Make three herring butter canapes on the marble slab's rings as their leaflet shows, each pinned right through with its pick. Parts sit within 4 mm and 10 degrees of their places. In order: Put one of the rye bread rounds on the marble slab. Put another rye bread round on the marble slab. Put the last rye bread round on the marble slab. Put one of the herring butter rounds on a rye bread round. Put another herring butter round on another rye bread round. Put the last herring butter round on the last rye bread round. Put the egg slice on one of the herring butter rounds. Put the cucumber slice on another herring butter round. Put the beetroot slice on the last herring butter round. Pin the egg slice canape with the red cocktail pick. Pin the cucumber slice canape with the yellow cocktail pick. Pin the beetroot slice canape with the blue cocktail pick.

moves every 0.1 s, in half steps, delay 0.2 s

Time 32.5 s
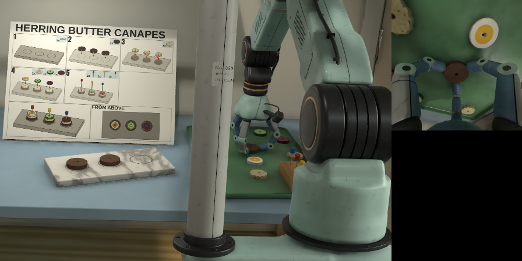C520 R542649631500600500400500490041t500469633i524513633m476513633e551533563

R499484498
R492470496
R468462484
R441464472
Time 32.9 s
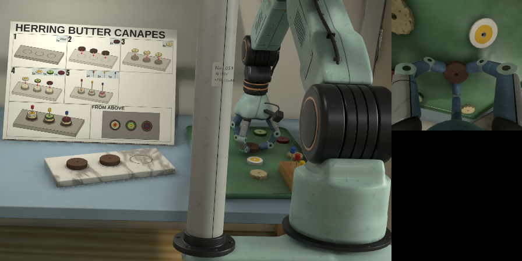C520 R541647631500600500400500490039t500470632i523512632m477513632e551531562

R421474462
R406486455
R402492453500502500500
R401496452
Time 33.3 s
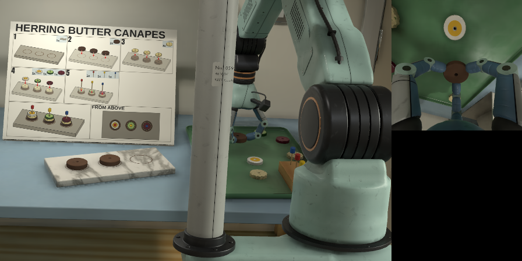C520 R528640624500600500400500490039t500470632i523512632m477513632e543524556

R402496453
R402496453
R402496453498502501500
R402496453
